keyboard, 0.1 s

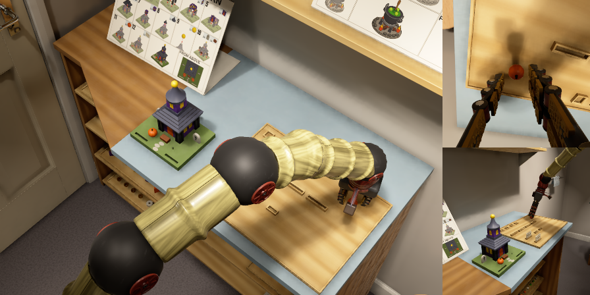R 339 1253 789, 11 95 28, -93 0 38, 39. Base. Camera 1305, 0 80 61, 100 0 0

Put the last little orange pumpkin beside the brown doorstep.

> d1 f4
